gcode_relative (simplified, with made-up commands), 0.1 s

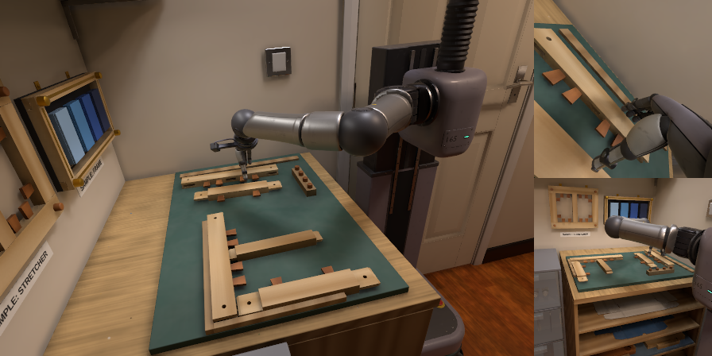R -58 -559 62, -3 0 -100, -100 4 3, 77, tips 13 -5 105, 18 84 106, 3 85 105, -11 85 102. Base. Camera 749 -624 449, -87 14 -46, 20 98 -8

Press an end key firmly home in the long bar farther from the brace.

G91 G1 X-3.8 Y4.7 Z-4.7 A0.0 B0.0 C0.0 S77.4
